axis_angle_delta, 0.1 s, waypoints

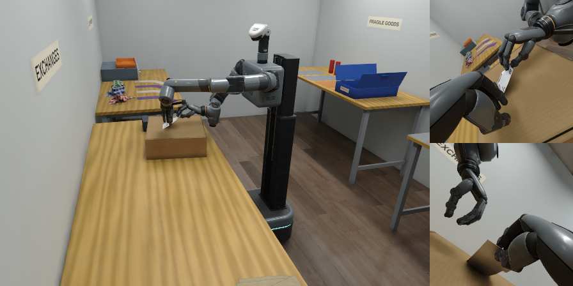R 575 7 195, 85 -9 -52, 51 -6 85, 0, tips 17 42 122, 24 53 124, 6 53 124, -12 46 119. L 648 123 205, -1 -7 -100, 10 99 -7, 15, tips 17 -31 123, 25 -62 125, 6 -62 124, -14 -63 121. Base. Camera 899 1868 860, -26 -87 -41, -96 28 1

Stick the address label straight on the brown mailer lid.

right position: -0.8 0.0 -1.2; rotation: 0.14 0.99 0.00 3.9; thumb: 0.5 2.0 -0.9; index: -0.1 -1.8 -0.9; middle: 0.0 -1.4 -0.9; ring: -0.1 0.1 -0.1
left position: 0.0 0.0 0.0; gripper: 1.4; thumb: 0.0 0.0 0.0; index: 0.0 0.0 0.0; middle: 0.0 0.1 0.0; ring: 0.0 0.0 0.0
